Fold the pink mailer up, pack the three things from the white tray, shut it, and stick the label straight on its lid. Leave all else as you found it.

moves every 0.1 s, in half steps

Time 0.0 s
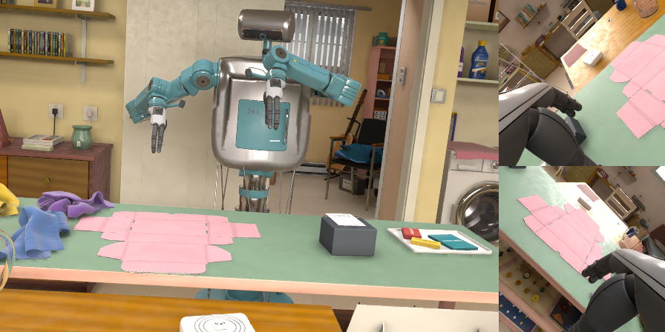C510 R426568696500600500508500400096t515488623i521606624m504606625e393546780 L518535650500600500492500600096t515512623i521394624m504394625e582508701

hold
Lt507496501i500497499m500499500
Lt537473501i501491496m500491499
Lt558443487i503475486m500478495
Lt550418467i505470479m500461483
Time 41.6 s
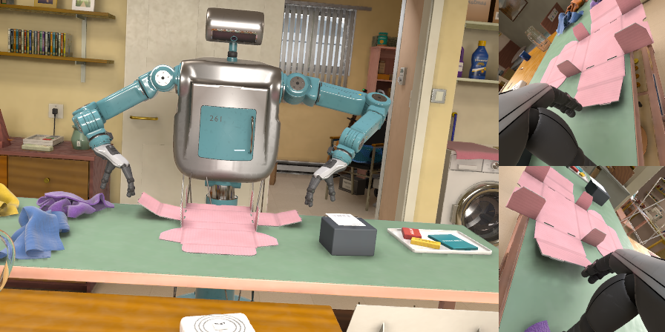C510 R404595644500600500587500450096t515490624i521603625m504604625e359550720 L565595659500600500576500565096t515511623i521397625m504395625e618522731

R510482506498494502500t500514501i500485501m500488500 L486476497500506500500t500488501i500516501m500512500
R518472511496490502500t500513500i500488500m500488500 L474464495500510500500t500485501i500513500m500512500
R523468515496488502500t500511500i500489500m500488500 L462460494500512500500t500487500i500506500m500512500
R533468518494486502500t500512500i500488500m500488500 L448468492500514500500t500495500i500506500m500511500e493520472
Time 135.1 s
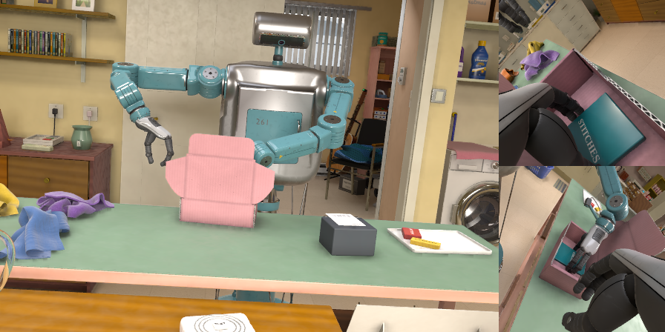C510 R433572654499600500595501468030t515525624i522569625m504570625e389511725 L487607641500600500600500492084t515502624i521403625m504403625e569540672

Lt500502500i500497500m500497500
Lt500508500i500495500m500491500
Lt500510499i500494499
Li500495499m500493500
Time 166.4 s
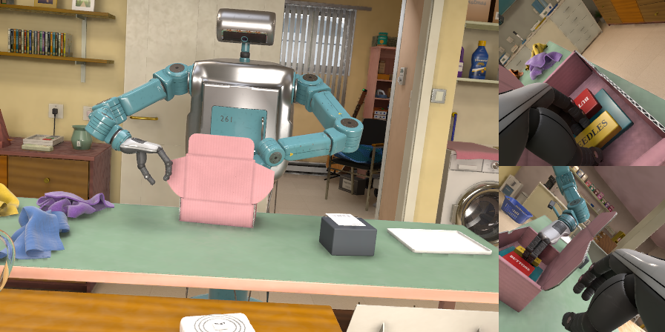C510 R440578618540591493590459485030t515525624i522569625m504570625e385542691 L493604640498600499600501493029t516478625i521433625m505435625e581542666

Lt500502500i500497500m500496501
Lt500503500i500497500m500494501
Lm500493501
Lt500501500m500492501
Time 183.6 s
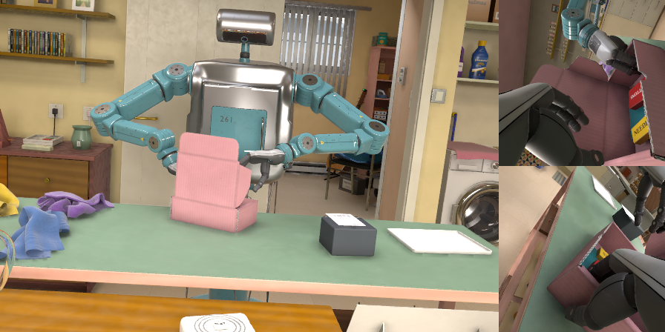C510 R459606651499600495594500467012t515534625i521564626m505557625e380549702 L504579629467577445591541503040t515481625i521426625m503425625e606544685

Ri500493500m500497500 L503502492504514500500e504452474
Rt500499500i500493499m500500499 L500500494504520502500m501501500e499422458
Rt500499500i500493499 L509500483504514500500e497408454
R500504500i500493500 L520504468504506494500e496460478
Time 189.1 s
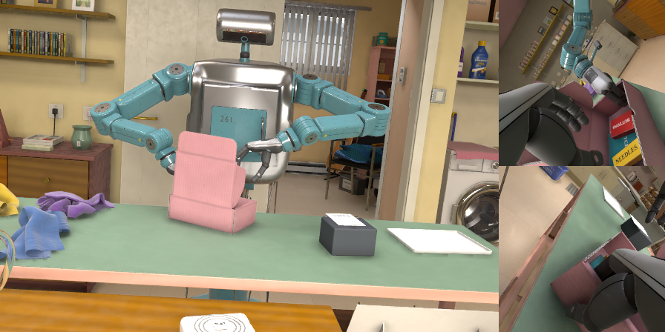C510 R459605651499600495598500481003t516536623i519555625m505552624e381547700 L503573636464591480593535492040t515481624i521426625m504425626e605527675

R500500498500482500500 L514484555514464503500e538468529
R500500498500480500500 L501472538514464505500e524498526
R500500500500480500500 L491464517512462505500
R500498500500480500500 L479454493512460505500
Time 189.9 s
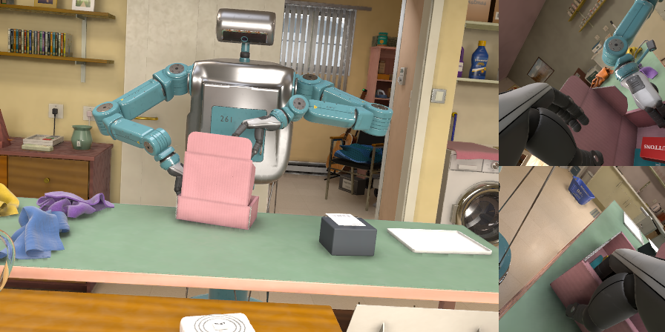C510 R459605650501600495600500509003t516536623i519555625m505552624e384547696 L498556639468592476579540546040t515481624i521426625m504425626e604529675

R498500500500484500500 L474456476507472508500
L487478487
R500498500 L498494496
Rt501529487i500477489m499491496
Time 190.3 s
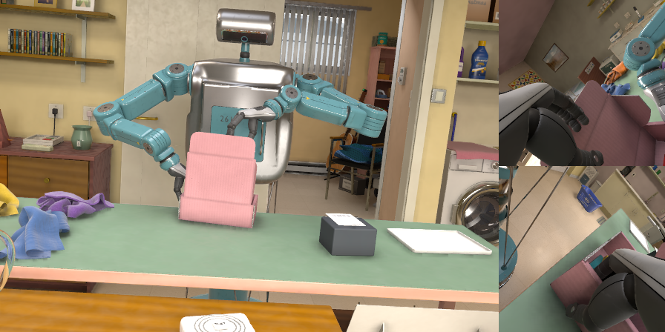C510 R458605650501600495599500516003t516536623i519555625m505552624e385547695 L495550636468591475572541557040t515481624i521426625m504425626e599529671

hold
Rt501523491i500481492m500493497
R500504500498508500500t500509497i500493497m501497498
R500508500500516500500t500499500i499500500m501501500
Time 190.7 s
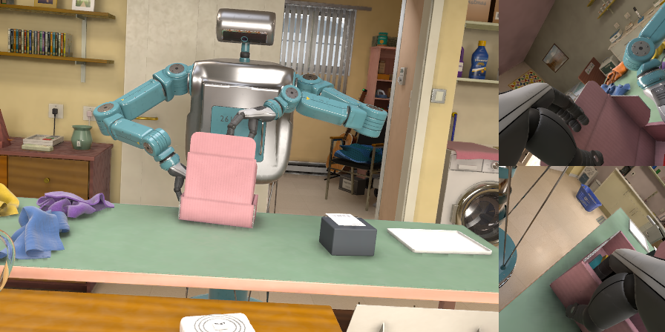C510 R458605650501600495599500514004t516535624i520555626m504552625e384547695 L495550636468591475572541557040t515481624i521426625m504425626e599529671

R500506500500514500500i500501500m501502500
Rt500499500i500502500
Rt500499499i500502499m501502499
Rt500496499i500506499m501506499
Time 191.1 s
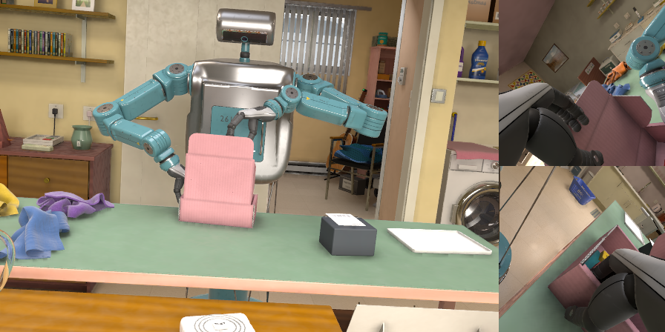C510 R459606650501600495600500507009t516532624i520557625m505555625e384547696 L495551636468591475572541557040t515481624i521426625m504425626e599529671

Rt500491500i500510500m500511500
Ri501509500m499510501
Rt499497501m499507501 Lt501500500i500498500
Ri501502500 Lt521490500i501485500m500493502
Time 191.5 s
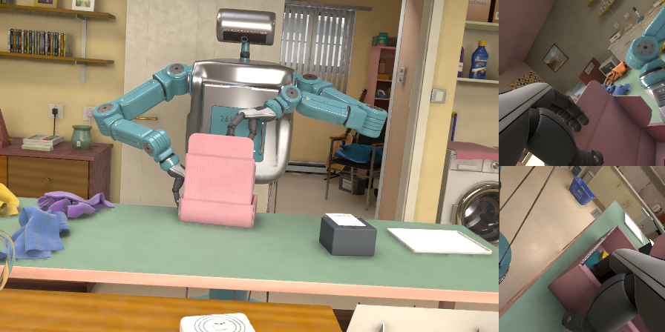C510 R459606650501600495600500507027t516525624i520567625m505566625e384547696 L495551636468591475572541557040t515481624i521426625m504425626e599529671

Lt545469490i503464495m500471502
Lt551448474i504447483m500449496
Lt531436459i504452477m500436479
Lt502443457i503467478m501451475
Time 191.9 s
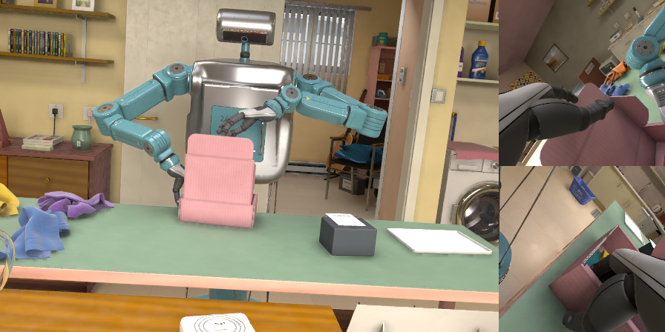C510 R458606650501600495600500507026t515526624i521567625m505567625e384547696 L495551636468591475572541557044t572433601i525374612m504375623e599529671

Lt486464474i502485487
Lt485483489i501492492m500490490
Lt491494498m500496496
R500492502500502500500t500503500i500497500m500498500 Lt495497499i500498498
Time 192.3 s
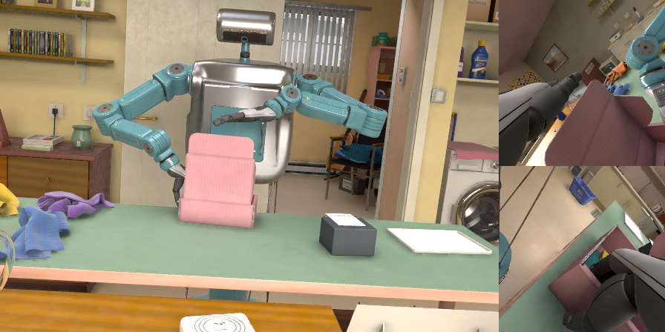C510 R458606650501600495600500507026t515526624i521567625m505567625e384547696 L495551636468591475572541557031t558397575i527357597m504347602e599529671

R500470504502508500500t500505499
R498442504504512500500t500500501i501500500m499500500e482470495
R496416504508516499500t500503500i500498500m500499500
R482408501510520501500t501512497i500492498m500496499
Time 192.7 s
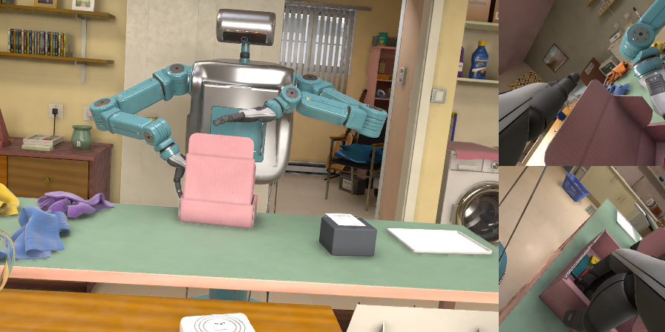C510 R458595651500600497600500500022t515528624i521565625m504566625e380542696 L495551636468591475572541557030t556396574i527356597m504346602e599530671

R453418489514520499500t500501500i500501500m500500501 Lt501501500
R428440473516518499500i500501501m500500501
R418464452518516499500m500501500 Lt499500500
R431482431518514499500 Lt499500500
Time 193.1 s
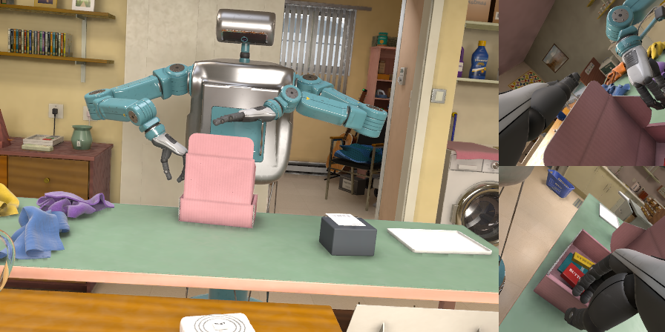C510 R445582646501600508599500486019t515530624i521564626m504564626e376535697 L495550636468591475572541557030t556397574i527356597m504346602e599529671

R457500409516514497500
R482514397516514497500
R496522392514514497500
R515528403512512499500
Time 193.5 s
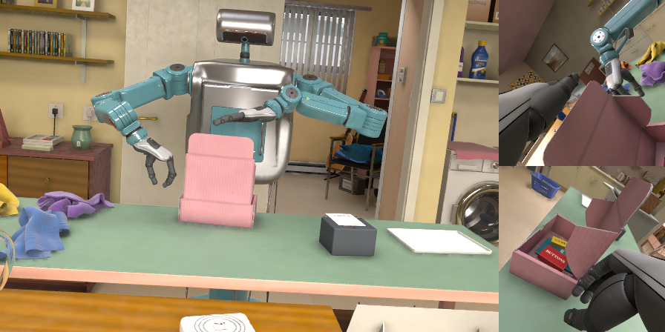C510 R440584627506598520597499476020t515529624i521564626m504564625e387536685 L495551636468591475572541557030t555396574i527356597m504346602e599529671

R547538434508508499500e582504442
R578548470e567512463
R594548495e551522480
R595542507e543524487
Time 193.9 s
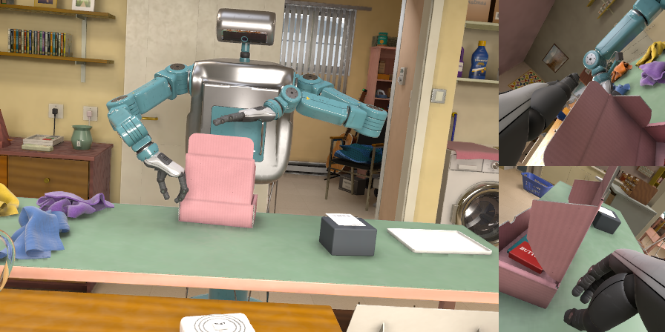C510 R453592618507597524596500473020t515529624i521564626m504564625e401539676 L495551636468591475572541557030t555396574i527356597m504346602e599529671

R583528512
R563514511
R533508508
hold
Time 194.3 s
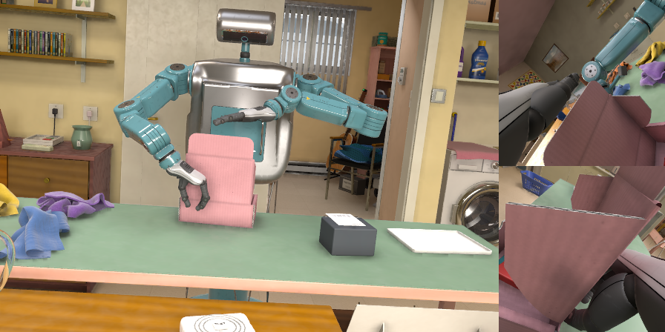C510 R466596620506597523596500473020t515529624i521564626m504564625e407541675 L495551636468591475572541557030t555396574i527356597m504346602e599529671

R500500500
hold
hold
hold
R500500504502498500500t500505500i500495500m500497501 L493510490504496496500
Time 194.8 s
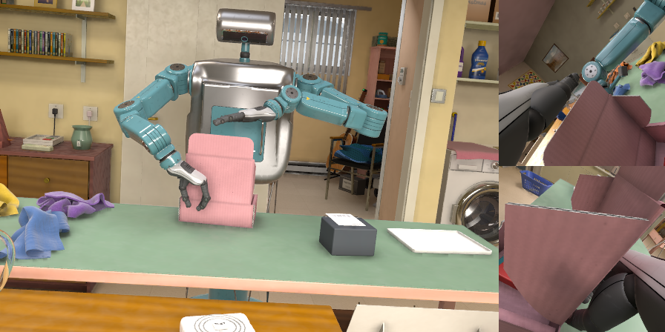C510 R466596620507597523596500473020t515529624i521564626m504564625e407542675 L495551635468591475572540557030t555396574i527356597m504346602e599529671

R501500508502496500500t500506500i500494500m500496501 L487520481505492492500
R502500506500496500500m500495500 L489528483506494494500
Rt500504499i500496499m500498499 L496532494
R500500502t500501500i500499500m500498500 L501532508498500502500
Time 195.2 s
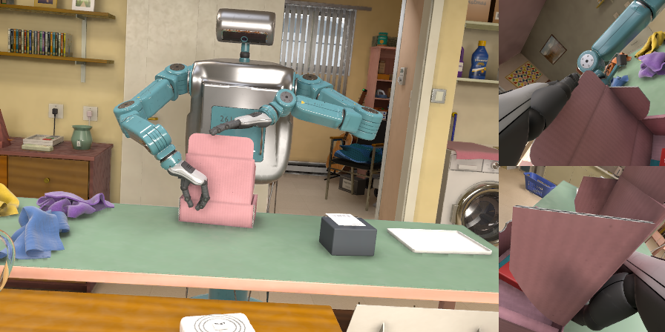C510 R467596621506597523597500475008t515536624i521558626m504560625e407542675 L493557633472593477571536560030t555396574i527356597m504346602e595531669

L499530518492500507500
Ri500501500m500499500 L498532524489500513500
L496536528485498517500
Ri500500499 L494540529482500521500
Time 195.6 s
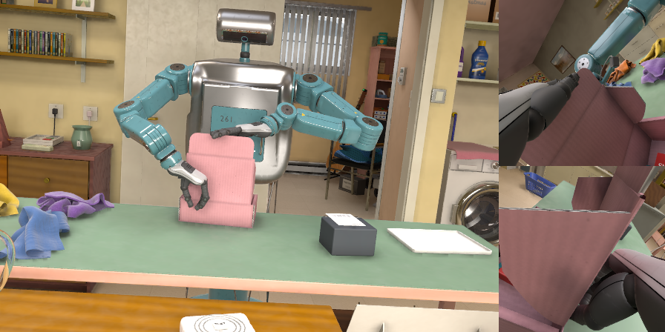C510 R467596622506597523597500475008t515535624i521558626m504559625e406542675 L492562638463587468566549557032t555396574i527353593m504346602e598540675

L492540527482500521500i500504504e512564551
L492544523483500519500i500505506
L491548517483498519500
L486558507484498521500i500504505m500503503
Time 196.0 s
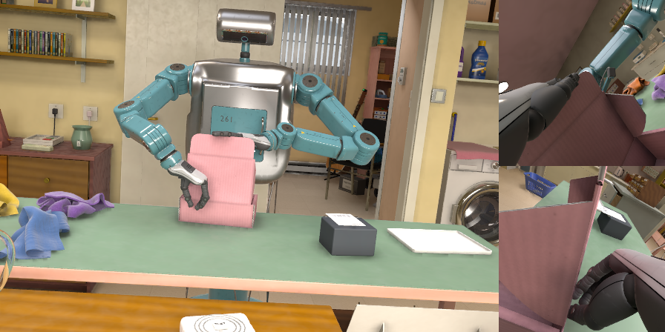C510 R467596622506597523597500475008t515535624i521558625m504559625e406542675 L489567642448573456556568547034t555396574i527353592m505343597e600554687

L482568499484498521500
L479576491487498517500i500505506m498506508
L479578487493498513500m498508510
L488558499500504502500i500505506m498506508
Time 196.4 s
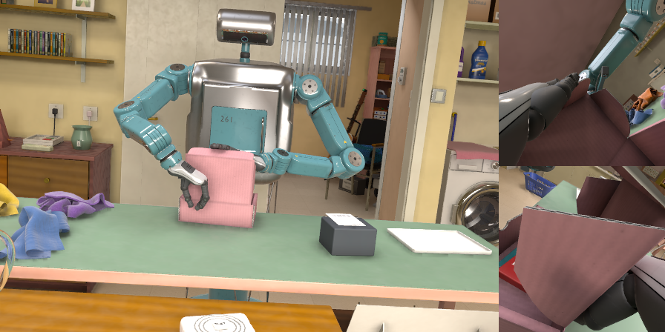C510 R467596621506597523597500475008t515535624i521558625m504559625e406542675 L485579642439560449546580539030t555396574i527357597m504347601e592571704

Ri501500501 L503544514509508489500i500504505
L517526513517512479500m500503504
L522512504520516474500i500502502m500502502
L524506498518516475500m500502502
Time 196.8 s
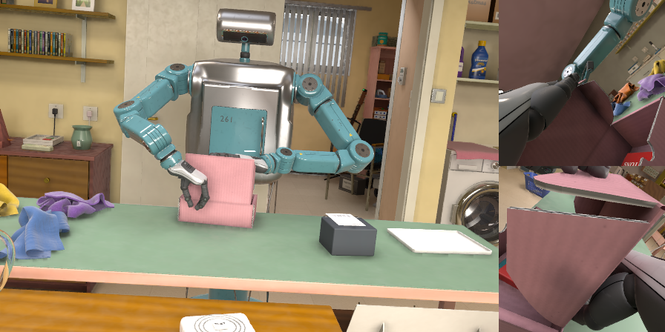C510 R467596622506597523597500475008t515535624i522558626m504559625e406542675 L488583645443572460560569540029t555396574i527359600m504346601e598563697

Ri500501500 L520506495516514479500
L518506493515512481500i499500500m500504505
L515504491513512481500m500506506
L517502489514514475500i499499499m500506507
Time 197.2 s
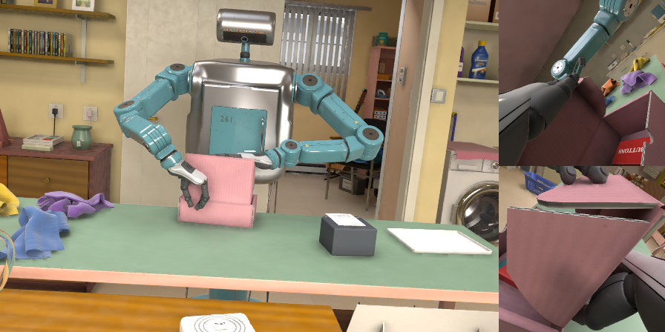C510 R467596622506597523597500475008t515535624i521558625m504559625e406542675 L492583644449581471571559539031t555396574i526359599m504343597e603549686

L521502486518516471500i500499498m500507508
Ri500501500 L517504487514510477500i500498498
Lm500509510
Lm499509511
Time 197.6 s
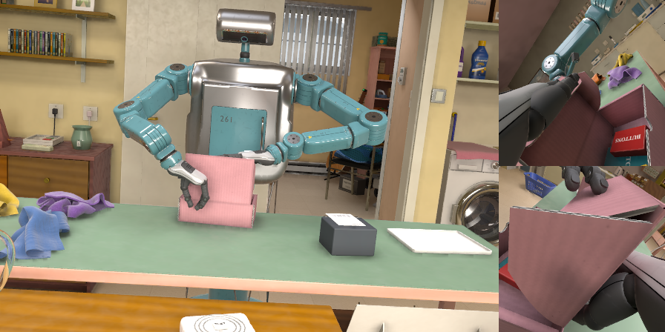C510 R467596622506597523597500475008t515535624i521558625m504559625e406542675 L494583643456587478579549537032t555396574i526357597m506343597e603535677

Lm498510511
Lm498510511
Lm498511512
Ri499501500 Lm497510511
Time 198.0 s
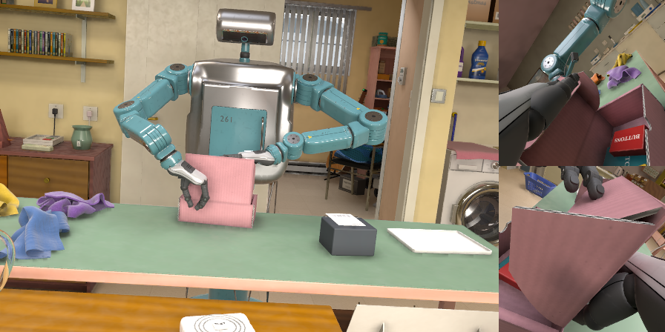C510 R467596622506597523597500475008t515535624i521558625m504559625e406542675 L494583643456587479579549537030t555396574i526357597m506345600e603535677

Lm497510511
Lm497510510
Ri500501501
L502504496m497507507
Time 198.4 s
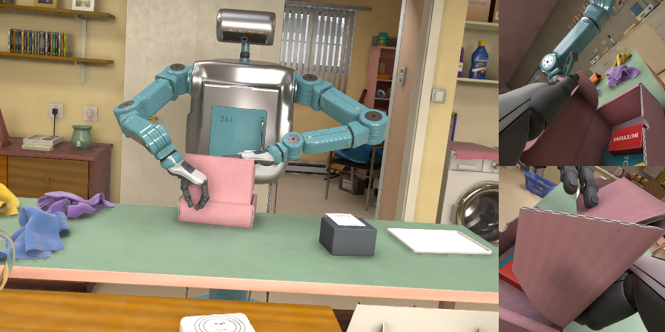C510 R467596622506597523597500475009t515535624i520559626m504559625e406542675 L494583643456588479579548537028t555396574i526357597m505350606e603535677

Ri501501501
Ri501500500 Lm497505505
R502490496498500500500 L502502498m497504504
R501472490492502503500 L502496502
R507448487486504503500 L502492504m497503503
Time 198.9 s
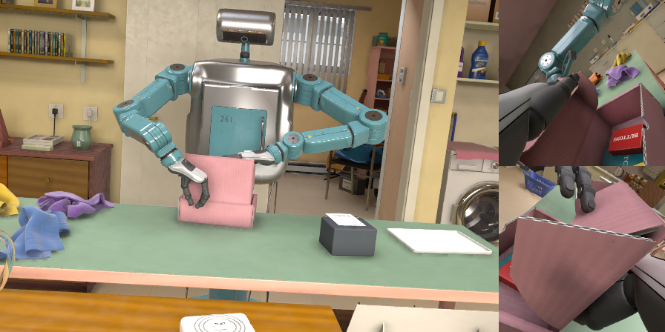C510 R467594621505598521597500474009t515535624i521559626m504559625e406541675 L494583643457588479579548537028t555396574i526357597m504350606e603534677

R517432489482504505500 L502488506502500496500
R528424494480506505500i500499500 L504488506m498502502
R536424499480506505500e485462493 L505486508
R536434501482504505500e491464491 L503488508504500498500m498501501
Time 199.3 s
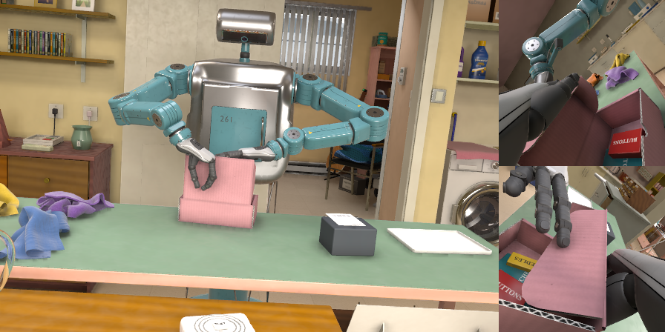C510 R472579619502600508596500471008t515535624i521558626m504559625e402534674 L495580645458588480580547537028t555396574i526357597m504351607e604532677

R530446502484504505500 L500488506e501478492
R521472513490502503500 L503494512504502496500m499500500
R510494531 L508502524504506494500m499500500
R505514544 L508514533503508492500m499499499
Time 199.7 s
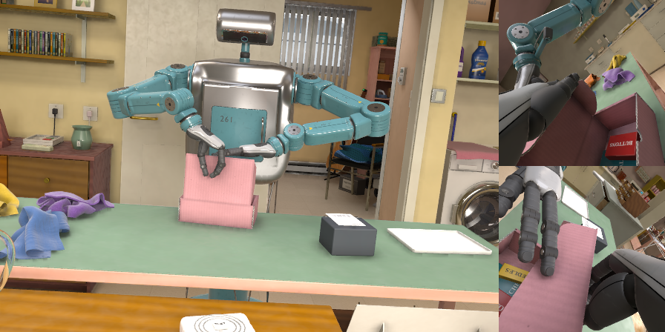C510 R476572621500600500595500469008t515535624i521558626m504559625e400531674 L496579648460590482582544536028t555396574i526357597m503350606e605528676

R503522542 L509524535504508494500m499499499
R503526536 L509530535504508494500m500498498
R500526532t501500500 L508532533503510492500m499498498
R500524530 L508534531503512490500
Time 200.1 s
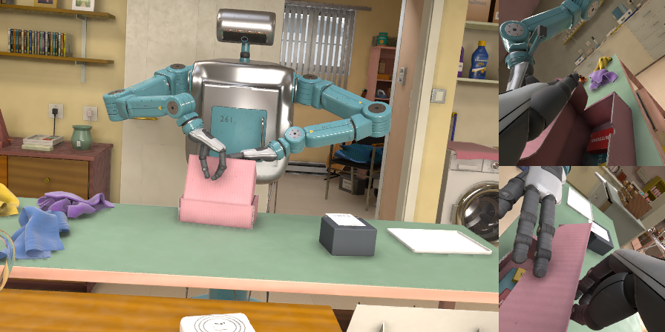C510 R477575629500600499595499469008t515535625i521558626m504559625e396533677 L498584656463592486586540531029t555396574i526357597m505348603e606528677

R500522528i500501499 L508536525503512492500m498499498
R502522526 L507540520504512494500m498499498
R502522524 L507544514504514494500
R501518520 L507534510502510494500
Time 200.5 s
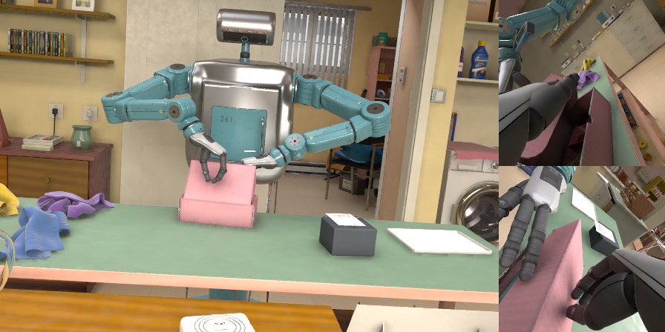C510 R477579634500600499595500469008t515536624i521559625m504559625e395535679 L500592661466593491591536523030t555396574i526357597m505346601e605528676

Lm498500500
Ri501500501 L500506500m497501501
L498502498502500500500
Rt501499500
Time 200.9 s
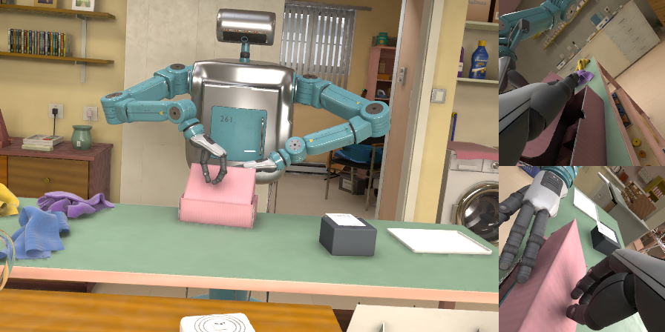C510 R477580635500600500595500469008t515536624i521558625m504559625e394536679 L501594662466594492592535521030t555396574i526357597m505346601e604528675

Lm496501502
R498506504 L500504498
R499514510 L504522498500506498500
R499522516 L506540500500512498500m496500500
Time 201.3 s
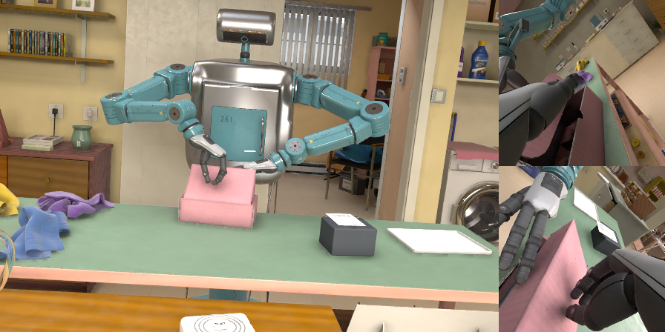C510 R477580635500600500595499469009t515535624i521559626m504559625e394536680 L501596662466594493592534519030t555396574i526357597m505346602e604528675

R499524518 L506542502500510500500m496501501
R501524518 L505532508502506502500
R501524518i500499500 L510514529500498506500m495501500
R501524516 L521494547499492510500
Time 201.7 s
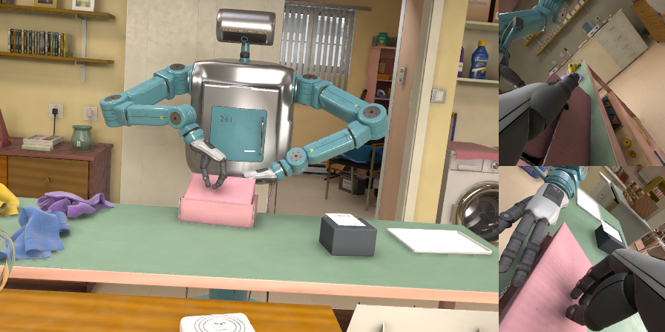C510 R477584638501600500595499469009t515535624i521559626m504559625e393538682 L502602665465593495592536514029t555396574i526357597m504348604e604532676

R501524512 L542474549497486516500
R499524508 L557458540497484520500m501498498
R498524506 L566450523496484522500m503499499
R498524504t500501500 L565448509495486520500m503499500
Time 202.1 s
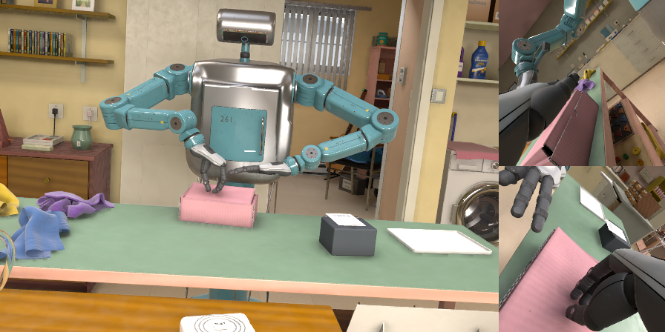C510 R478588640500600500595499469009t515535624i521558626m504559625e393540683 L512594673454588488585548522030t555396574i526357597m502347602e619535698

R498524502i500500499 L556456500495488516500m502500500
R498522500 L542466499497490512500
L524482498
R498512500 L508494497
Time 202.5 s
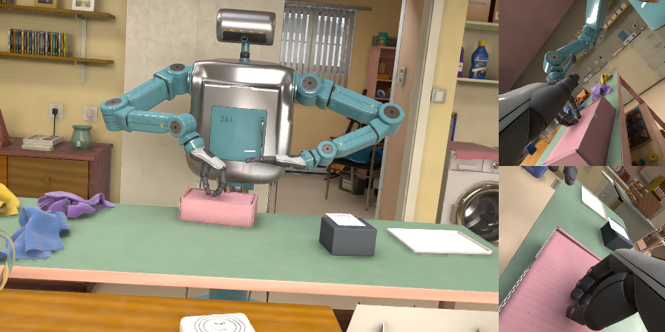C510 R478591641500600500595499469008t515536624i521558625m504558625e393542683 L521587673447583483579555526030t555396574i526357597m504347602e625530711

hold
Ri500500501
Rt500500501
L500500500
hold
Rt501499500
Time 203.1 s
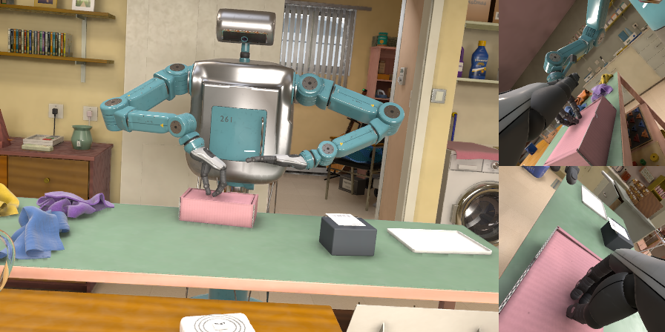C510 R478591641500600500595500469007t515536625i521558626m504559625e393541683 L521587673447583483579556526030t555396574i526357597m504347602e625530711

Lt505502502i500502502m500501501
Lt520521513i498510511m500508507
Lt521550532i497520519m500519516
Rt501499500 Lt497578544i496528521m500534520
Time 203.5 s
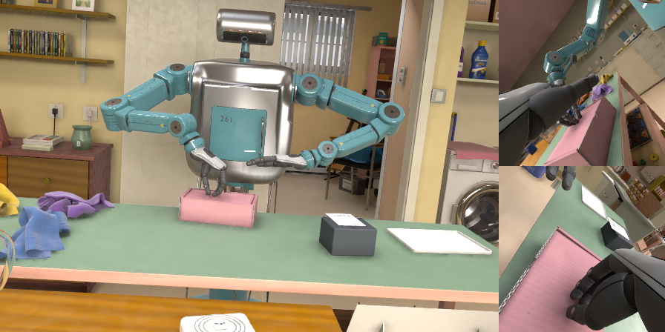C510 R478591641500600500595500469008t515536624i521558626m504558625e393542683 L521587673447583483579556526046t576426594i524371611m504360613e625530711

Lt453591538i496527516m500533515
Lt442571520i498518509m500524508
Lt460540504m500514503
Lt484518497
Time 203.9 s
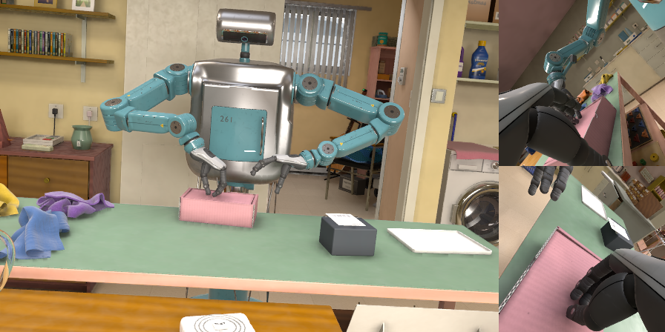C510 R478591641500600500595499469008t515535624i521558625m504558625e393542683 L521587673447583483579556526096t522508625i521393624m504391625e625530711

Ri500501500 Lt491507498m500504500
Rt502498501i500502500 Lt493500500i500502501m500502500
R498496500t502492500i500509499m499507500e498490496 L500484498t495493501i500512502m500507500
R498470500t502485500i500516499m499512500 L500456498t498489501i500517502m500512500
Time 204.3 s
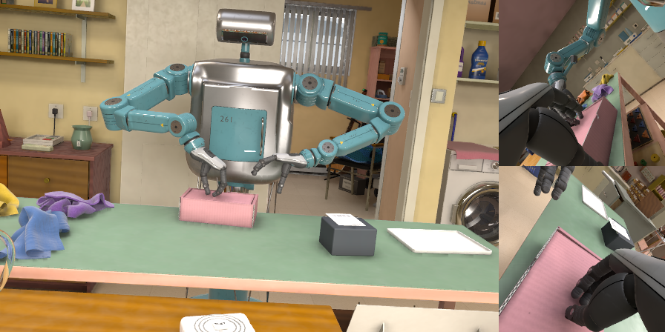C510 R478590641500600500595500469016t516531624i521562625m504562625e393541683 L521584672447583483579556526094t515508624i521401626m504397625e626529711

R490454499t501479499i500517500m500517500 L506448496498496502500t500487501m500512500
R478460504500498502500t499482500i500516501m500517501 L511464491498490502500i500510500m500511500
R470472506500494502500t499484500i500515501m501518500 L515482487500486502500i500510500m500512500
R468476506500494502500t499485500i500516500m500517500 L517486483500484502500t500497498i500510500m500512500
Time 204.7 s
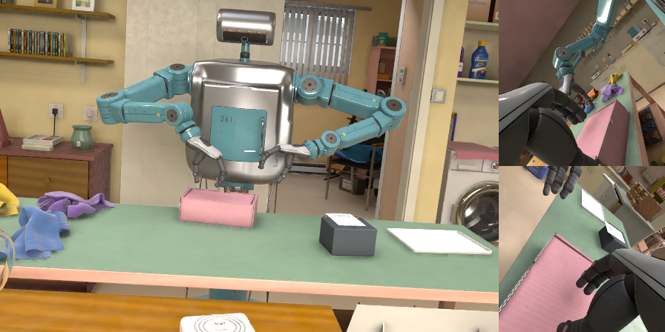C510 R473582642499600500596501472059t516510624i521584626m504584625e389536683 L524577670447582479576557532067t515496625i521416626m504413625e627525715

R469476508500494502500 L517486483498484500500t500493499i500510500m500512500
R463480509502494502500 L517488483498484500500t500491500i500504500m500511500
R455486511502492502500 L518494479498480502500t500489500i500505500m500505500
R449490512500492504500 L522498476498478502500t499500500m500501500
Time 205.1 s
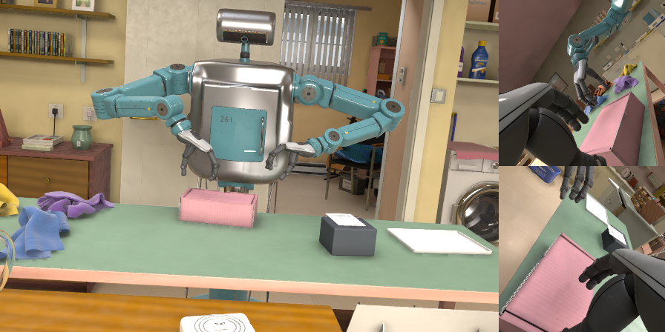C510 R465578644498600500597502476076t515501624i521592625m504592625e384534687 L527575666450582472571558541047t515486625i521424626m504424625e628527722

R447490514500490504500 L524500478498478502500t500492499i500509498m500503499
R445488514502490504500 L528498474498474502500t500498500i500501500m500502500
R443488514502490504500 L536500465498466502500t500495500i500499500
R459492509 L541498461498460502500t500493499i500502500m500502500
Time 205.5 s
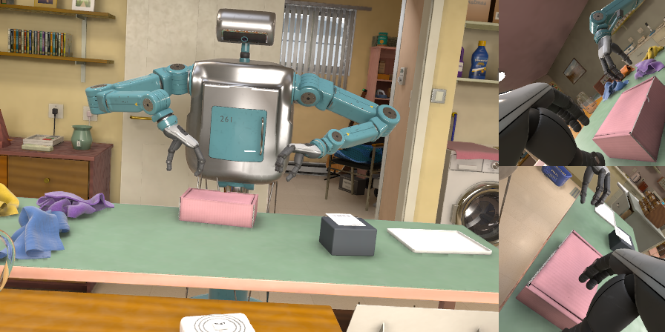C510 R453576647495600501598505483076t515501624i521592625m504592625e378531693 L534575660456581461560559554041t515482625i521427625m504426625e627533732

L543498459496460502500t500498500i500499500m499500500
R498500500 L543500459496460502500m500499500
L541500459496460502500m500499500
R500500500 L539498459496460502500
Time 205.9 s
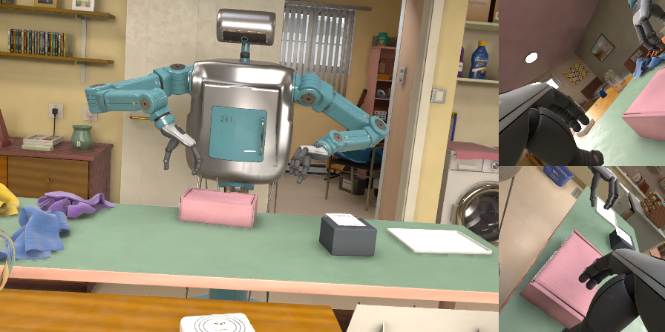C510 R452576647495600501598505483076t515501624i521592625m504592625e376530694 L544575651467579448541561567040t515481624i521426625m504426625e620545743

L539498459496460500500
L539500459496460500500
L539500459496462500500
L539498459496462500500
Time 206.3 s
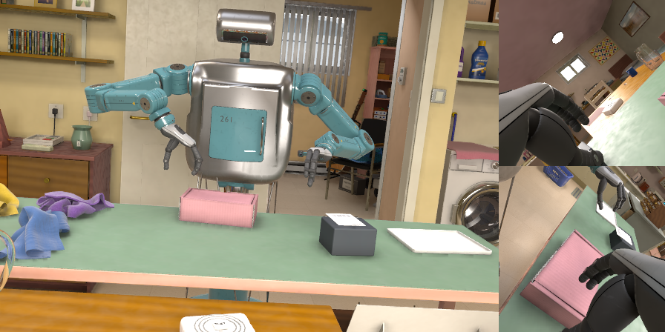C510 R452576647495600501598505483076t515501624i521592625m504592625e376530694 L553574641483577439521563574040t515481624i521426625m504426625e610559748

L539498459496460500500
L539500459496460500500
L537500457496460500500
L537498457496462500500
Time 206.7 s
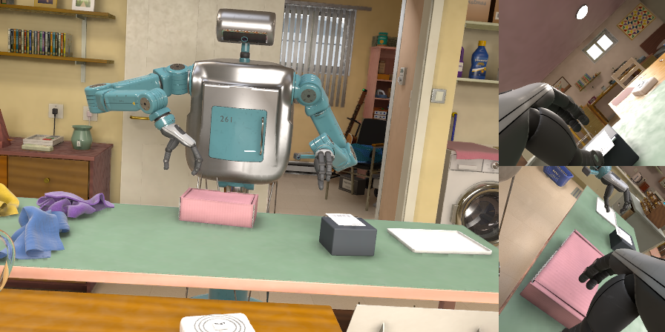C510 R452576647495600501598505483076t515501624i521592625m504592625e376530694 L561574633501576434499566576040t515481624i521426625m504426625e595572746

L537498459496464498500
L526498472496474498500
hold
L502500500500498500500
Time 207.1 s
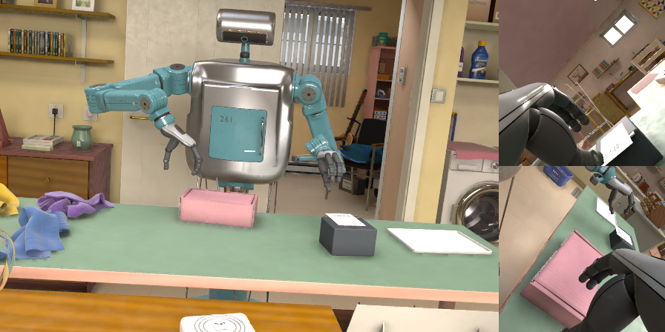C510 R452576647495600501598505483076t515501624i521592625m504592625e376530694 L566574628511574434488567573040t515481624i521426625m504426625e585579741

hold
hold
hold
Le525488492
